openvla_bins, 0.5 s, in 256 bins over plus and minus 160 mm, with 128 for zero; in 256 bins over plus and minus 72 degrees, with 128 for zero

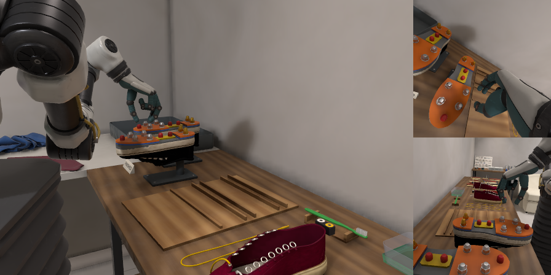R -192 -60 1048, 1 97 24, 96 -8 28, 27, tips 15 26 124, 24 67 125, 7 68 125, -10 40 66, -21 40 59. Base. Camera 418, -1 -97 -24

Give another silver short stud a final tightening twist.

122 119 108 128 110 124 71 128 128 128 128 128 128 128 128 128 128 128 128 128 128 128 128 128 128
